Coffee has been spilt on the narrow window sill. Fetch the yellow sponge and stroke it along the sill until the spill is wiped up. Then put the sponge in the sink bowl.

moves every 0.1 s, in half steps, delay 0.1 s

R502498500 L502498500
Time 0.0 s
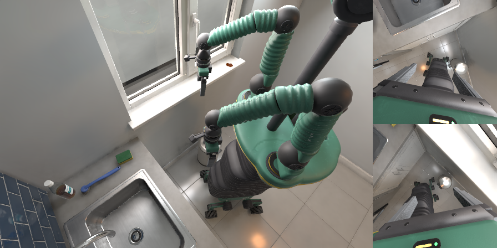C554 R517675439500600500492500600110e589577426 L522692345500600500492500600110e585579330

B505502504
B517506515
B531512528
R489498488 L489502488 B540516537
B543517539
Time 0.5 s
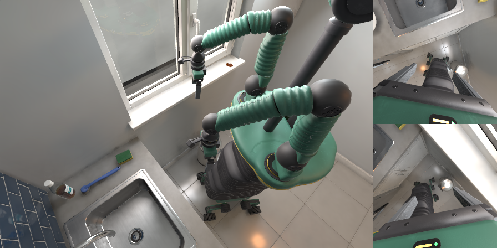C554 R507674431499600499486501599110e580577422 L516691337499600499486501599110e580579326

B539515535
B529511526
B514505513
hold
hold
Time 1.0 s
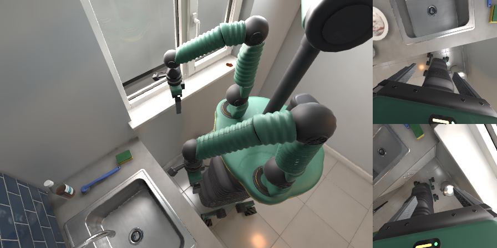C554 R484675409501600501477499597110e559577409 L503692316501600501477499597110e569579314

hold
hold
hold
hold
hold
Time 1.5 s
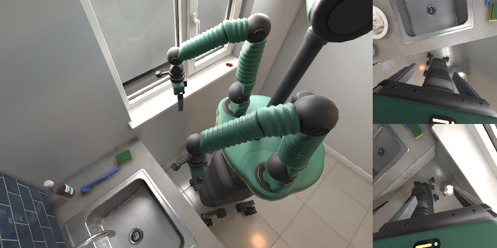C554 R486675413500600500477500597110e559577410 L504692320500600500477500597110e569579314

hold
hold
hold
R480516492499498504494
R455536480497496507489
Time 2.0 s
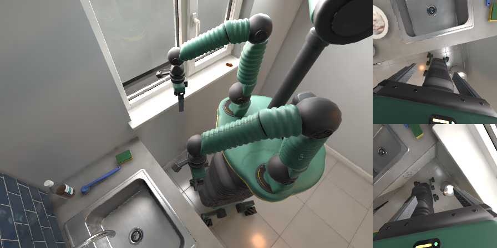C554 R486675412500600500477500597108e559577410 L505691319500600500477500597110e569579314

R437554470498494511500
R424564464497492515494
R419570461495492517500
R419570461495492517495
R417568462495492517500
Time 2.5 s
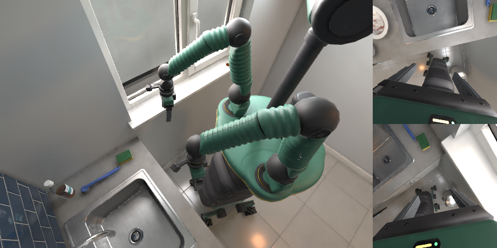C554 R467691403490599497471500596088e543580408 L505692319500600500477500597110e569579314

R417570462493492518500
R416570460494492520500
R416570460494494520500
R417570462493494518500
R417570462493492518500
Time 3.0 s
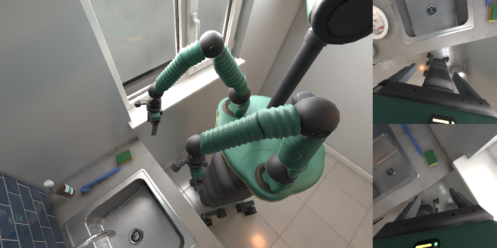C554 R445710393477597491465501594088e521590406 L505692319500600500477500597110e569579314

R417570462493492518500
R417570462493492518500
R417570463493492518500
R417570463493492518500
R418572465492492520500
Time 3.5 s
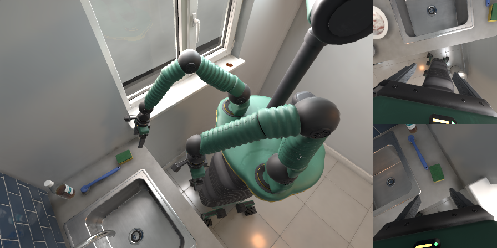C554 R423730384465592484458501591088e501608406 L505692319500600500477500597110e570579314

R420572465492492520500
R422572469491492518500
R427570474493494516500
R444558483494496511500
R461542489
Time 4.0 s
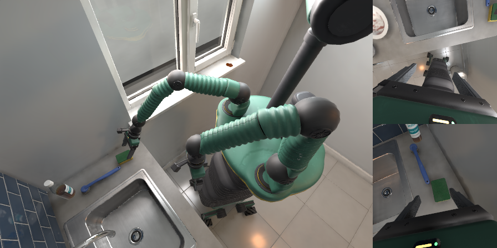C554 R402750375455586475452500588088e488634409 L505692319500600500477500597110e570579314

R481520496499498504500
hold
hold
hold
hold
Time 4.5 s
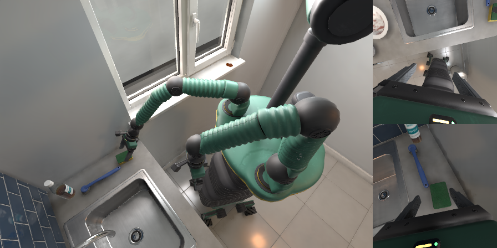C554 R398754375454585474451500587088e485643409 L505691319500600500477500597110e570579314

hold
hold
R504494497
hold
hold
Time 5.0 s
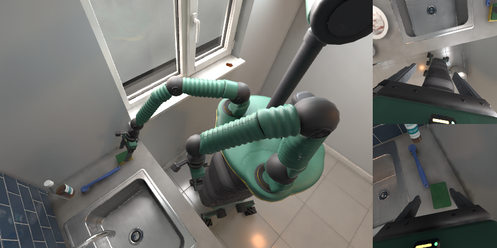C554 R398754374454585474451500587088e485643409 L505692319500600500477500597110e570579314

hold
R491516504498500502500
R479536506
R477552509
R483554505500498502500
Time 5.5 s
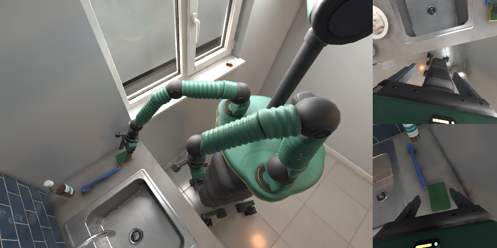C554 R395759375453584473451500587088e485648410 L505691319500600500477500597110e570579314

R492550502
R500540500
R504520499
R504504499
hold
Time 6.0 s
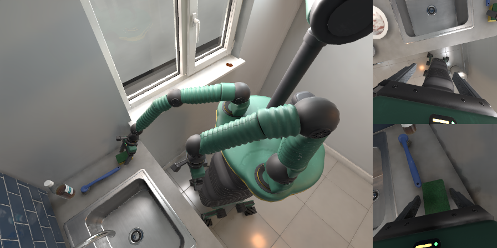C554 R393770376453584473450500587088e485663409 L505692319500600500477500597110e570579314

R504496499500500500460
R502496500500500500460
R502496500500500500462
hold
hold
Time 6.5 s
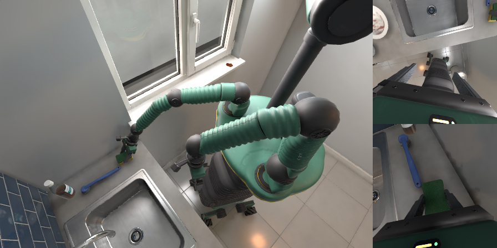C554 R393770376453584473450500587050e485663409 L505692319500600500477500597110e570579314

hold
hold
hold
hold
Re502508508
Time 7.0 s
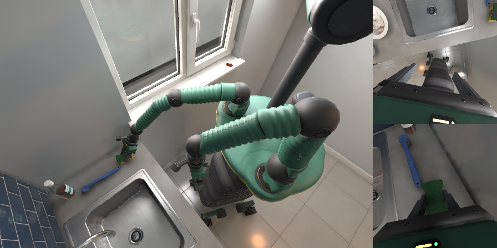C554 R393770376453584473450500587048e485663409 L505692319500600500477500597110e570579314

hold
Re501514516
hold
Re504514520
hold
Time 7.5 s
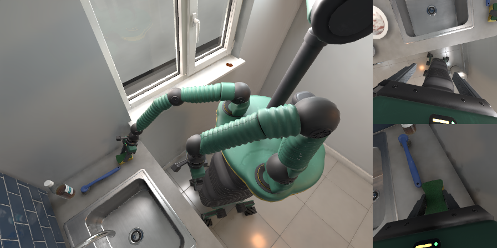C554 R393770376453584473450500587048e485664412 L505691319500600500477500597110e570579314

R504490499e501506516
R505466497500502500500e499476515
R509438496500504500500
R520410496500508500500
R534396495502512498500
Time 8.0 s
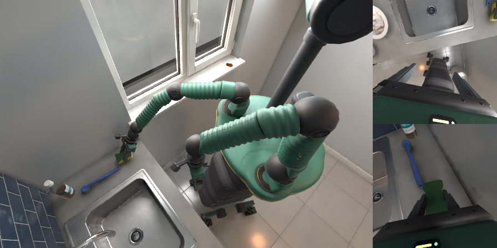C554 R395762376452584474452500588048e485658416 L505692319500600500477500597110e570579314

R547392499502516498500
R558396505501520496500
R567404517503522495500
R571414531503524495500
R576426546501522496500
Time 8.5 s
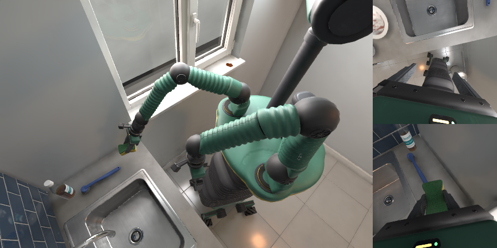C554 R408736378450585483467500595048e491623407 L505692319500600500477500597110e569579314

R577436558502522498500
R577448570502520498500
R576458577500518498500
R576466585500518498500
R574470587502516498500
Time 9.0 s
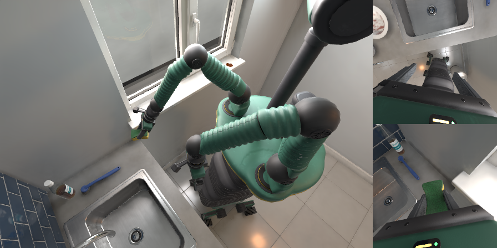C554 R428722395449586492485500599048e506601405 L505692319500600500477500597110e569579314

R573474589502516498500
R571480592500514500500
R568484595500514500500
R568484595502514500500
R566486595502516498500
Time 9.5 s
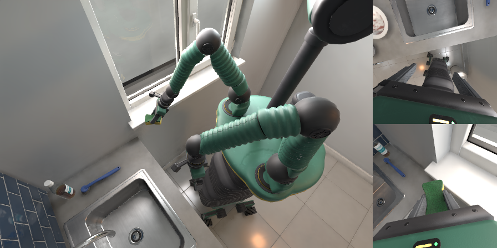C554 R446717419449586499499500600048e518591413 L505692319500600500477500597110e569579314

R564490595500516498500
R562490598500516500500
R562492598500516500500
R562494598500518498500
R562496598502518498500
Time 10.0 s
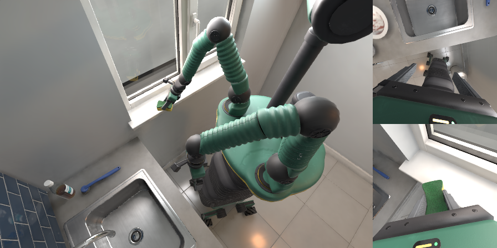C554 R463716444450586506513500599048e529587426 L505692319500600500477500597110e569579314

R562494598502518498500
R566496595500520498500
R569496592500520500500
R575498589500520500500e529502525
R580498584502520500500e529502521
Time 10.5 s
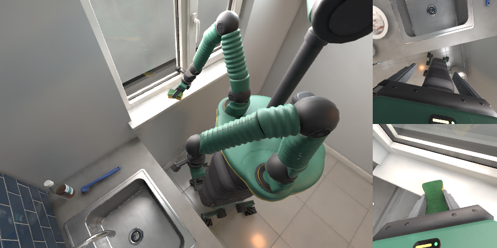C554 R479715470452587514530500595048e539586437 L505692319500600500477500597110e569579314

R583496579502520500500e533500522
R587496577502520500500
R591496576500520502500
R590496574500518502500
R590496574502518502500
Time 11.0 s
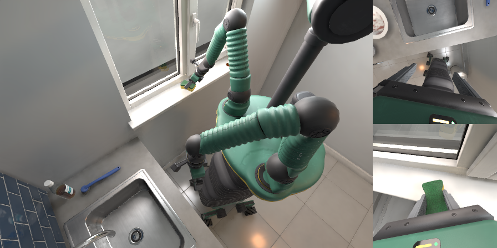C554 R502716491455586523546500589048e547587443 L505692319500600500477500597110e569579314

R590498574502520500500
R590498574502520500500
R589498576502518502500
R589498576502518502500
R589498576502520502500
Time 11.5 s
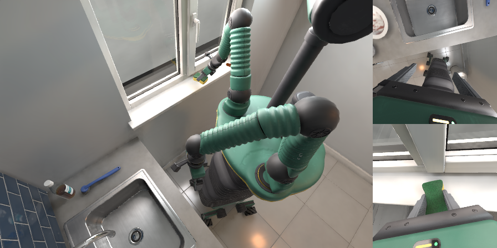C554 R525716511459586531560500580048e554589450 L505692319500600500477500597110e569579314

R589498576502520502500
R587498578502520500500
R585498579502520500500e524528536
R583498579502520502500
R583498579502520502500
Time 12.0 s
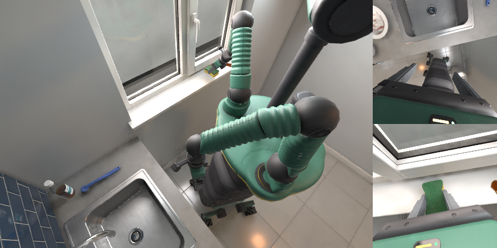C554 R547717532464585539573500568048e560595459 L505692319500600500477500597110e569579314

R581498580502520500500
R574500575502518500500
R558500558502514500500
R538498537502510500500
R518496517
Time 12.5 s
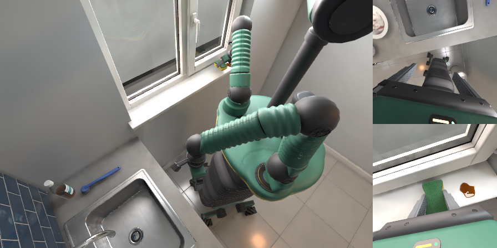C554 R565718550470585543582500557048e563604468 L505691320500600500477500597110e569579314

hold
hold
hold
hold
hold
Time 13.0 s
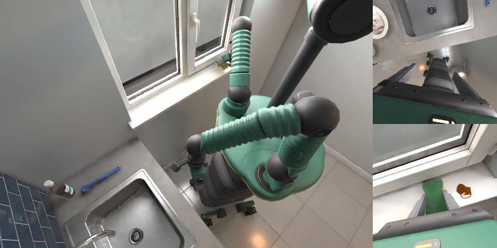C554 R567717552470585545583500555048e564606469 L505691319500600500477500597110e569579314

R500496498
hold
hold
R509512506
R517528515502502502500e519530523
